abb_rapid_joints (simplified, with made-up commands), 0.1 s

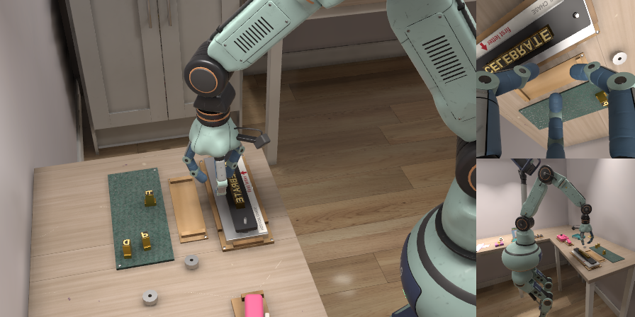R joints 12 20 110 2 42 -61, 427 -98 113, -1 -1 -100, 68 73 -1, 40, tips 0 -30 146, 24 14 145, -24 14 145. Torso joints 264. Base. Camera 320 775 922, 6 -76 -65, -100 -7 0
MoveAbsJ [12.3,20.2,110.2,2.0,41.9,-60.9], v10, fine, tool0;
g_MoveTo 40.5;
Set_thumb [0.0,-30.0,145.7];
Set_index [23.6,13.9,145.4];
Set_middle [-23.7,13.8,145.4];
Set_torso [263.5];
Set_base [0.0,0.0,0.0];

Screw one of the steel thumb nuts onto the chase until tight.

MoveAbsJ [6.8,20.7,109.2,1.5,41.8,-80.0], v300, fine, tool0;
g_MoveTo 36.7;
Set_thumb [0.0,-28.0,145.6];
Set_index [20.6,11.9,145.4];
Set_middle [-20.7,11.8,145.4];
Set_base [0.0,0.1,0.0];
